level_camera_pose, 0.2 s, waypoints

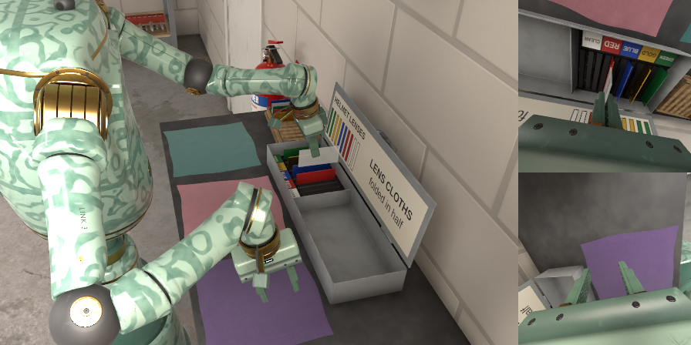R 40 738 644, 26 97 5, -94 26 -22, 50. L 144 736 1098, 24 97 6, -23 0 97, 2. Base. Camera 861, 0 59 81, 100 0 0
R510685411526597505406526478050 L536684525524597506477500597002 B500500500

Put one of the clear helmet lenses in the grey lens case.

R510685411526596505406527479050 L538690516526597503482501598004
